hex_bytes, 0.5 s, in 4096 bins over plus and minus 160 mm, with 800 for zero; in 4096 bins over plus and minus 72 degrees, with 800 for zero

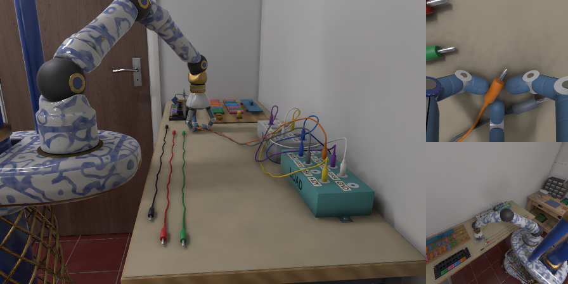R -56 365 1274, 0 100 0, 61 0 80, 23, tips 0 -19 133, 17 10 133, -17 10 133. Base. Camera 1215, 0 31 95, 100 0 0

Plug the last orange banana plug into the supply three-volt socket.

800800800800800800E608008098017CA7E380281B7F97FE800800800
